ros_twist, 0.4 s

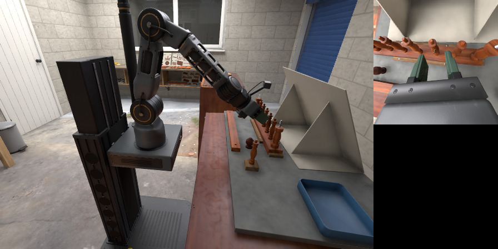R 533 8 116, 76 16 -63, 21 -98 1, 40. Base. Camera 316 -665 398, -11 89 -44, 99 13 0

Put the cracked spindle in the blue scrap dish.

twist: {linear: {x: 0.034, y: 0.009, z: -0.023}, angular: {x: 0.01, y: -0.01, z: 0.01}}
gripper: {position: 0.035}
cmd_vel: {linear: {x: 0.000, y: 0.000}, angular: {z: 0.000}}
